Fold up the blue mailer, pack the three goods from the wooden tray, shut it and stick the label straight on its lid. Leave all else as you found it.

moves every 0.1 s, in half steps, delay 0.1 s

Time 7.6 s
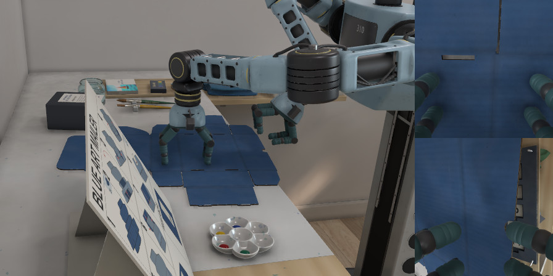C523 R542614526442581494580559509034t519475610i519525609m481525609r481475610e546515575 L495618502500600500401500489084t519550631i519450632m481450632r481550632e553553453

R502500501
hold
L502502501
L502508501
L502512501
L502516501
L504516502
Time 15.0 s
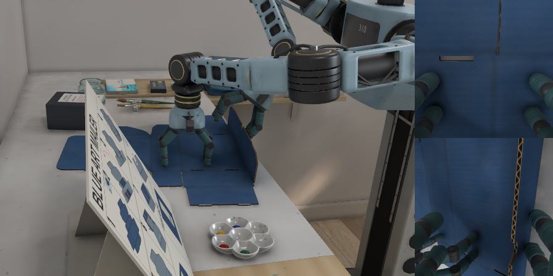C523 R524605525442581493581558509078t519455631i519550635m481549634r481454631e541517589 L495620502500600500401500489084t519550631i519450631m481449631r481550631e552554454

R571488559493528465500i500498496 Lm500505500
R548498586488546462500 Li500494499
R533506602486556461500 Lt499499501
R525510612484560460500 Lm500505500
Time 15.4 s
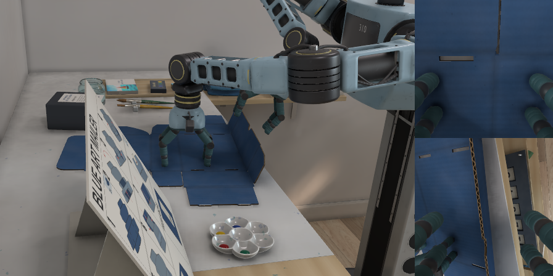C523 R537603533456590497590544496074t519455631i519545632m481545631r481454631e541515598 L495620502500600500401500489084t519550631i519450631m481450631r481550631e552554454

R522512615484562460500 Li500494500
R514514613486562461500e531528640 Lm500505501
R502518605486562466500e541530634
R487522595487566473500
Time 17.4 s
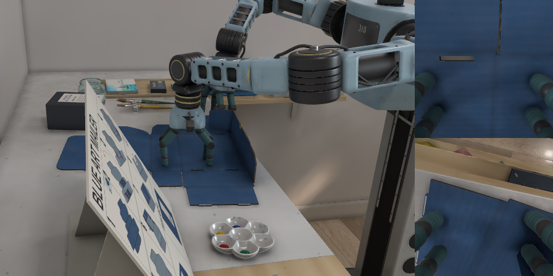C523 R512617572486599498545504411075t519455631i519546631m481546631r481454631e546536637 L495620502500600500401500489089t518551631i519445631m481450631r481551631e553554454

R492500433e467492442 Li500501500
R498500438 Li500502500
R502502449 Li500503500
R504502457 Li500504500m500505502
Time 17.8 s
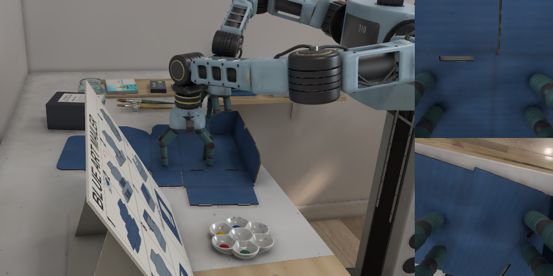C523 R510617562486599498544505411074t519455631i519545631m481545631r481454631e541535629 L495620502500600500401500489089t518551630i519445631m481450631r481550631e553554454

R507502461 Lt500498501i500505500
R509502464 Li500505501r500497501
R512502468 Li500505501
R510502476i500503500 Li500505501
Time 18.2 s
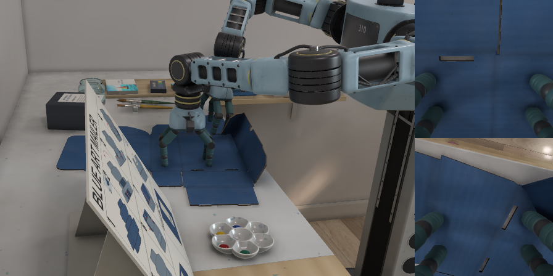C523 R511617556486599498544505411072t519455631i519543631m481545631r481454631e539535625 L495620502500600500401500489087t518551631i519447631m481450631r481550631e553554454

Lt500498501i500506501r500497501
Ri500504500
Li500507501m500504502
Ri500504500
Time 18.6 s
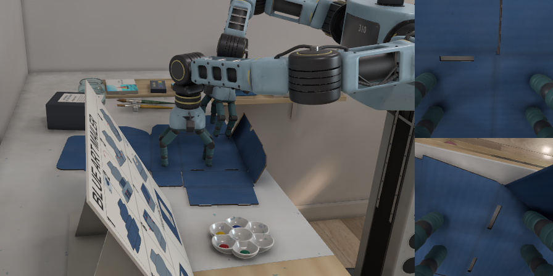C523 R513617553486599498544505411073t519455631i519544631m481545631r481454631e539535623 L495620502500600500401500489087t518551631i519448631m481450631r481551631e553554454

hold
Lt500497501i500507501
Lr500496501
R496502498
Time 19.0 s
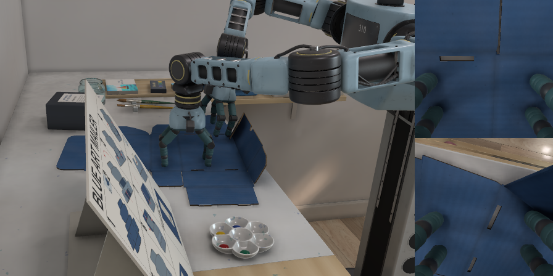C523 R513617553486599498544504411075t519455631i519546631m481545631r481454631e539535623 L495620502500600500401500489086t518551631i519449631m481450631r481550631e553554454

R495504497i500503499 Li500507500
hold
hold
Ri500501500
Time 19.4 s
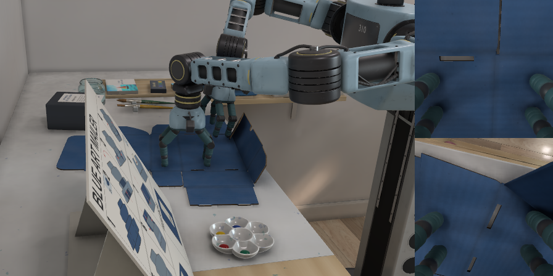C523 R512617552486599498544504411076t519455631i519547631m481545631r481454631e538536622 L495620502500600500401500489082t518550631i519452631m481450631r481550631e553554454

Li500504501
hold
Rt500502499i500497499m500497497r500503498 Li500503501m500504501
R494502508t500510489i500486485m500485483r500516484
R487502516t500516482i500485484m500484482r500517482 Li500502501
R484502528t500514484i500486484m500487485
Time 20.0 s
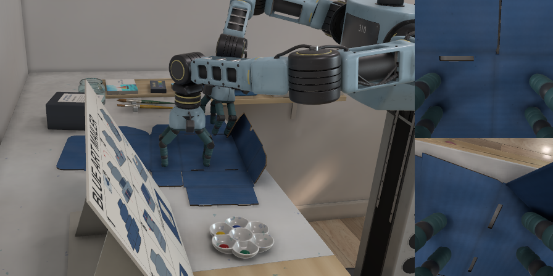C523 R512617554486599498544504411054t519465622i519535621m481533620r481467620e539536623 L495620502500600500401500489082t518550631i519452631m481450631r481550631e553554454

R483502534t500509489i500490489m500492490r500508490
R463494519498510495500t500499500i500498499m500498499r500502499 Li500501501
R436482498496520487500t500507497i500488495m500489494r500512494
R413480493481528479500t500515491i500478487m500480487r500521487 Li500500501
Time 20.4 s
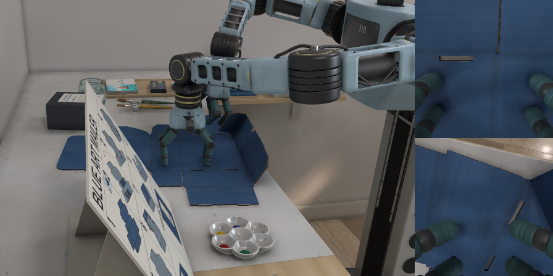C523 R506616557489599497540502408037t519473613i519526613m481525612r481475612e539536625 L495620502500600500401500489082t518550631i519452631m481450631r481550631e553554454

R405484505465530475500t500520485i500472478m500474479r500526479 Lr500496500
R402490524452530475500t500499499i500503499m500504501r500496500
R403494535447530477500t500490503i500516507m500516508r500484508 Li500499501m500504501
R408502534445526480500
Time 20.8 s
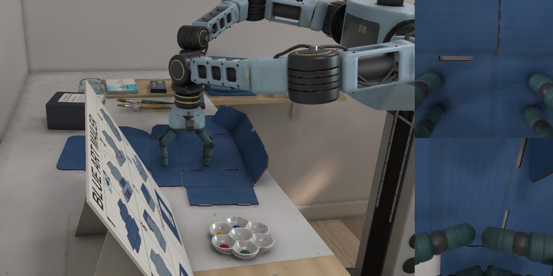C523 R491613559502597475522475406017t519481608i519514606m481515606r481485606e540543627 L495620502500600500401500489082t519550631i519452631m481450631r481550631e552554454

R418514528446522483500t500494502r500490504 Li500499501
R437522517452514489500
R456524511463508492500 Lt501498501i500498501
R476520503477504497500 Lr500497501
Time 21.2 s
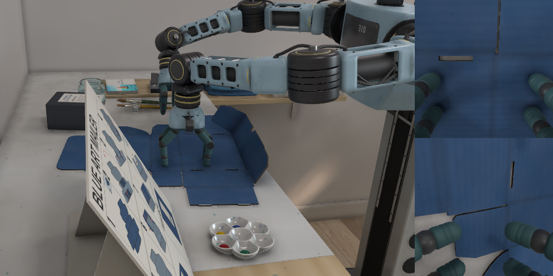C523 R480615562507587450510450414033t519475610i519524610m481524609r481476610e540551628 L495620502500600499401500489082t519550631i519451631m481449631r481549631e552554454

R488512501
Lr500498501
Li500497501
hold
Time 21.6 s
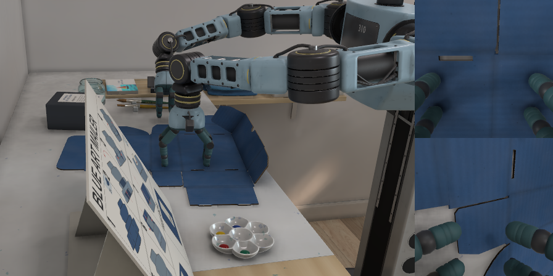C523 R478617562506583444509444418033t519475610i519525610m481525609r481475610e540555628 L495620502500600499401500490082t519550631i519451631m481450631r481549631e552554454

Lt500498500
R498504499 Li500496500
R497512496
R497520496 Lt500499500i500496500r500499500
R497524496 Lm500505500
R499522497 Li500495500
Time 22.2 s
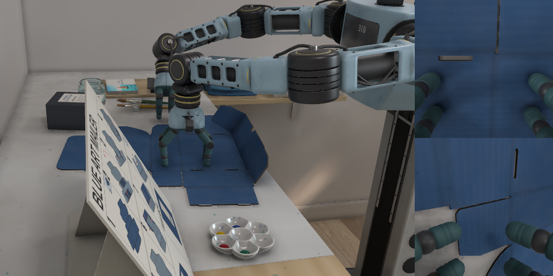C523 R478619562506583444509444418033t519475610i519525610m481525609r481475610e540556627 L495620502500600500401500490082t519550631i519451631m481450631r481549631e552554454

R500518496 Lr500499501
R499514493
R499510488
R499506484 Li500494500r500500501
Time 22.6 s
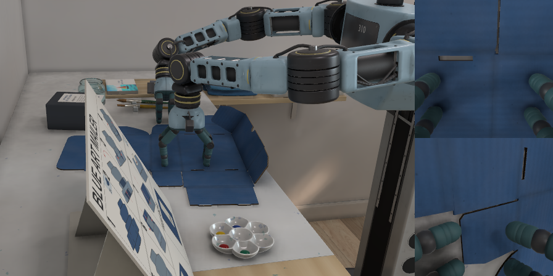C523 R478621561506583444509444418033t519475610i519525610m481525609r481475610e540557626 L495620502500600499401500490082t519550631i519451631m481450631r481549631e552554454

R501504485
R499502488
R501498489500498500500 Lt499499501i500493500
R501494489
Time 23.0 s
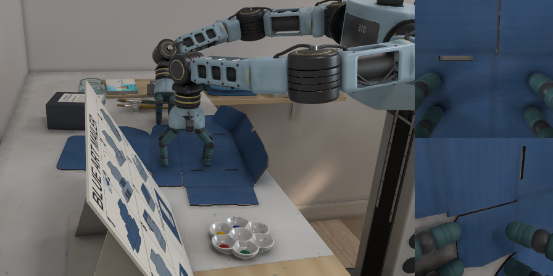C523 R478622560506583444509444418034t519475609i519525610m481525609r481475610e539557625 L495620502500600499401500490082t519550631i519451631m481450631r481549631e552554454

R501488489
R499482488 Li500492500m500505501
R500474487t500501499 Lt499500500r500501501
R501466480
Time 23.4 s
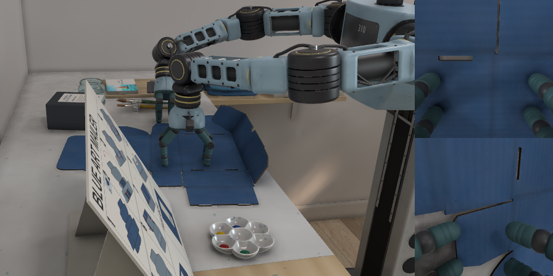C523 R478620560506583445510444417034t519474610i519525610m481525609r481474610e539556625 L495620502500600499401500489082t519549631i519451631m481450631r481549631e552554454

R502460474r500502499
R502456465t500502499
R504454453 Li500491500
R505458442 Lm500504501r500501501
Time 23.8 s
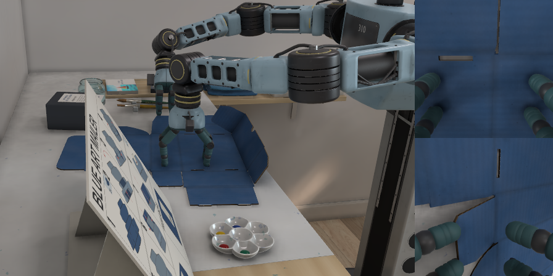C523 R478613558506583445510445417033t519475609i519525610m481525609r481475609e539553626 L495620502500600499401500490082t518550631i519451631m481450631r481549631e553554454

R507468434
R508480428 Li500490500r500502501
R508494423t500498502r500499502e486492461 Lt501500500
R508508423r500497502e486496457 Li500489499
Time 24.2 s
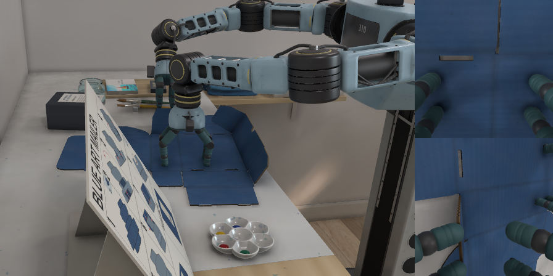C523 R480605547506583445510445417030t519478607i519525610m481525609r481478608e537549620 L495620502500600500401500490082t518550631i519452632m481451631r481550632e552554454

R506522427t500496503r500496503 Lr500502500
R507536434t500495503r500495503 Li500488499m500502501
R505546442t500493504r500494504
R503546450t500495502r500494503
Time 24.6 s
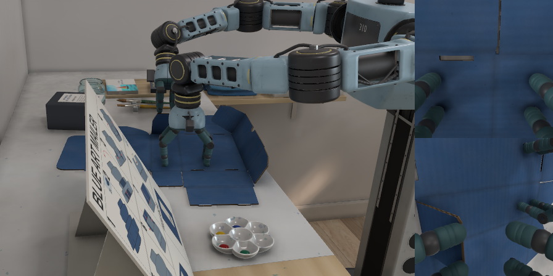C523 R481607536507584445510445417031t519478608i519525610m481525609r481478608e535549614 L495620502500600500401500490082t519550631i519452632m481451632r481550631e552553454

R503542459t500499500 Li500488498m500502500
R502540470t500501499i500499499m500498499r500501499 L505532498t500501500i500488498m500502500
R501536480t500504498i500495497m500495497r500506497
R499528488t500501499i500501500m500501500r500501499
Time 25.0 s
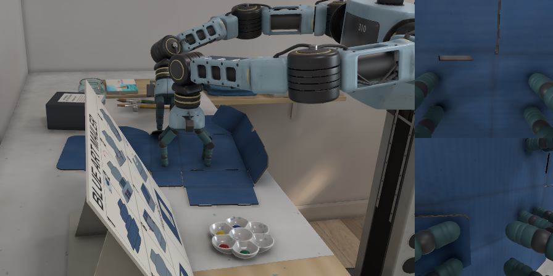C523 R482614529507583445510444418034t519474610i519524610m481525609r481474611e534553608 L495620502500600500401500489088t519550631i519446631m481451631r481550631e553553454

Rm500502501 Li500505500m500500501
R498502499 Li500509501
R498480508 L501532498t499500500i500509501
R496462521 Lm500499501
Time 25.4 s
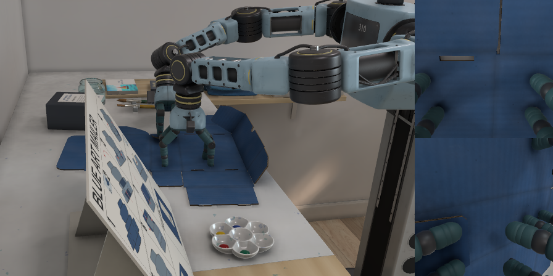C523 R482617527507583445510444418033t519476609i519525609m481524609r481476609e534555607 L495620502500600501401500489090t519551631i519444630m481452631r481550631e553553453

R494450533 Li500505501
R490446549 Lt499499501i500506501r500501500
R490450567 Lm500498502
R487458586 Li500507501
